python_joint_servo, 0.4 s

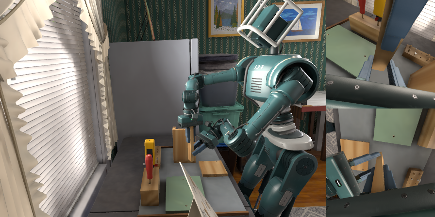R joints 83 5 -94 84 -97 84 150, 431 56 937, 0 0 -100, 94 34 0, 15. L joints 46 15 -97 107 -12 -110 106, 421 53 873, 82 29 -50, 34 -94 0, 33. Torso joints 444. Base. Camera 555 1122 1351, 0 -97 -23, -100 1 -4
right.servo_j([1.440, 0.079, -1.646, 1.459, -1.692, 1.472, 2.619])
right.gripper.move(0.015)
left.servo_j([0.807, 0.264, -1.686, 1.872, -0.213, -1.927, 1.853])
left.gripper.move(0.033)
torso.move(0.444)
base.move(0.000, 0.000, 0.000)

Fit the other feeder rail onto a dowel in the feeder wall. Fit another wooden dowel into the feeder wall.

right.gripper.move(0.000)
left.gripper.move(0.050)
